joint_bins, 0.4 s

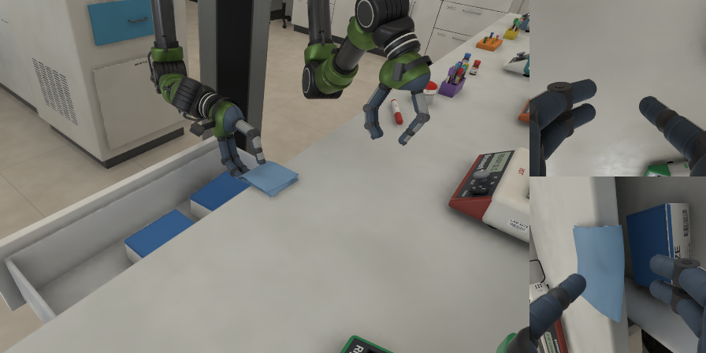R joints -15 3 108 59 -27 121, 638 16 172, 67 47 -57, -41 -40 -82, 53, tips 0 -36 145, 12 35 147, -12 35 147. L joints 4 32 109 -20 -93 -145, 673 283 274, 29 -8 -95, 70 69 16, 36, tips 0 27 146, 12 -26 146, -12 -26 147. Torso joints 525. Camera 1270 -49 616, -79 12 -60, 10 99 7

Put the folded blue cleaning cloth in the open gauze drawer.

123 138 116 125 133 130 94 128 131 128 128 126 128 128 126 128 128 128 128 128 128 128 74 128 128 128 128 128 128 128 128 128 128
